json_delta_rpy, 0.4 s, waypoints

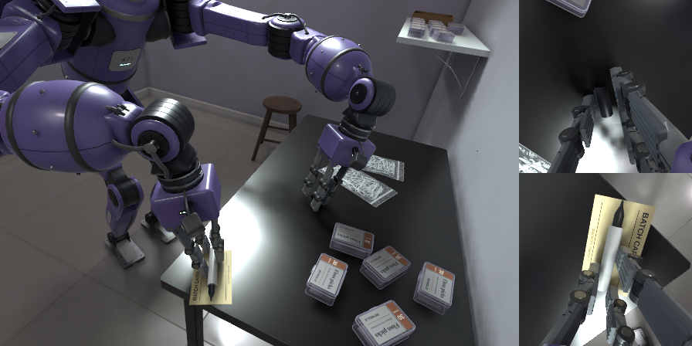R 738 -224 25, 18 18 -97, -68 -69 -25, 15. L 786 70 25, -14 -20 -97, -55 -80 24, 26. Camera 1018 -471 455, -51 66 -56, 75 65 9

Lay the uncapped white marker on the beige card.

{"right": {"position": {"x": 0.1, "y": -0.1, "z": -1.0}, "rotation": {"roll": 0.2, "pitch": 0.5, "yaw": 0.0}, "grip": 0.19}, "left": {"position": {"x": 0.0, "y": -0.2, "z": -0.1}, "rotation": {"roll": -0.1, "pitch": 0.1, "yaw": 0.1}}}
